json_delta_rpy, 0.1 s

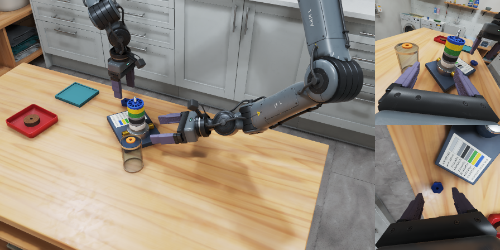R 312 -182 69, 0 0 -100, 88 48 0, 70. L 342 90 82, 66 -71 -26, -73 -68 0, 85. Base. Camera 802 849 809, -47 -63 -63, -81 59 1

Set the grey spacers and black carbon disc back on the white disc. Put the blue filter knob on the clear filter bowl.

{"left": {"position": {"x": 6.2, "y": 12.6, "z": -4.4}, "rotation": {"roll": 0.1, "pitch": 0.0, "yaw": 3.6}}}
